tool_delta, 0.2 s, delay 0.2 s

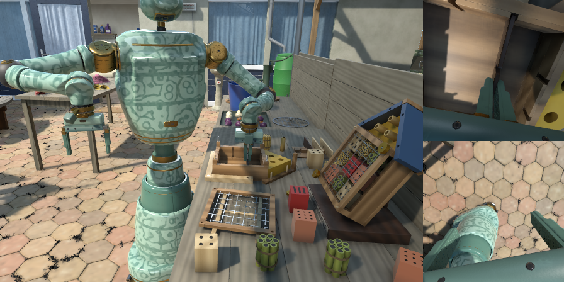R -401 350 867, 0 100 0, -98 0 -19, 110. L 154 463 1083, 0 100 1, 100 0 -9, 5. Base. Camera 514, 0 34 94, 100 -1 0

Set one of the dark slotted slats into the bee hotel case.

R500500500 L499500502500499500495 B500500500
